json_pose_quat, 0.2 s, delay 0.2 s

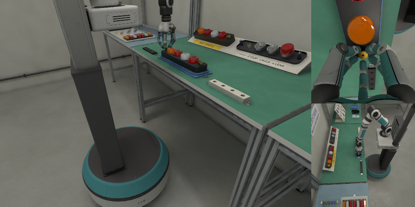R 417 155 876, 0 0 -100, -57 82 0, 28, tips 0 -22 147, 21 -6 146, 13 18 146, -13 17 147, -20 -7 146. Base. Camera -92 -882 1167, 31 79 -53, 92 -40 -6
{"arm": {"position": [0.417, 0.155, 0.876], "rotation": [0.001, 0.301, -0.954, -0.001], "gripper": 0.028, "thumb": [0.000, -0.022, 0.147], "index": [0.021, -0.006, 0.146], "middle": [0.013, 0.018, 0.146], "ring": [-0.013, 0.017, 0.147], "little": [-0.020, -0.007, 0.146]}, "base": [0.000, 0.000, 0.000]}

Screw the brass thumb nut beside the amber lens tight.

{"arm": {"position": [0.416, 0.156, 0.867], "rotation": [0.002, 0.333, -0.943, 0.000], "thumb": [0.000, -0.023, 0.147], "index": [0.021, -0.007, 0.147], "middle": [0.013, 0.018, 0.147], "ring": [-0.013, 0.018, 0.147], "little": [-0.021, -0.007, 0.147]}}
